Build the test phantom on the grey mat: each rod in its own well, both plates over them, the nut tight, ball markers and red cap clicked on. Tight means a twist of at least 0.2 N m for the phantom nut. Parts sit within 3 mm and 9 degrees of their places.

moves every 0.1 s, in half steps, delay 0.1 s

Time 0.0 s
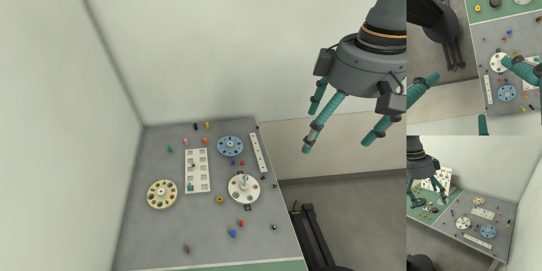C548 R562586319500600499417500444128e616506297

hold
B502499503
B506496509
B512492519
B519488529
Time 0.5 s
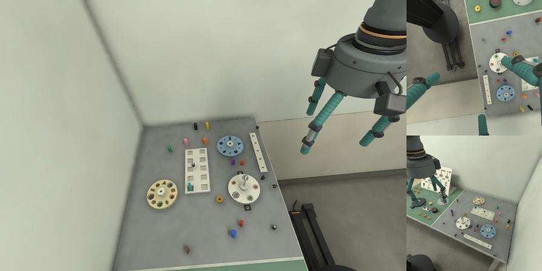C548 R559586319500600500419500441128e614506299

B526484539
B530479547
B534474555
B538470562
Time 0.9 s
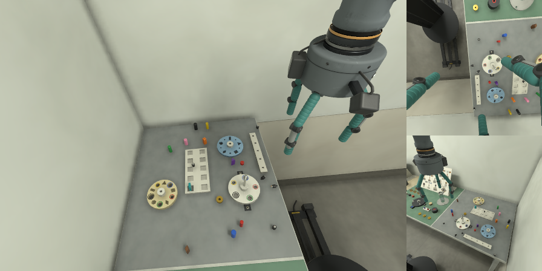C548 R548586322500600500428500431128e605507308

B541465568
B542460573
B542456577
B539453579
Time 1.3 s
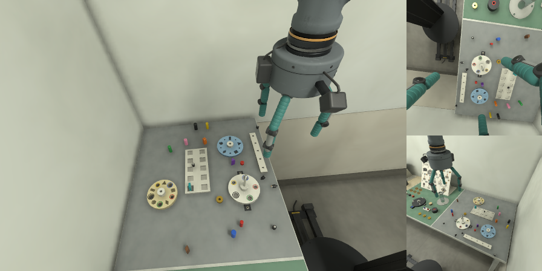C548 R535587323501600500444500417128e593507322

B537450582
B534448582
B530448581
B526448580
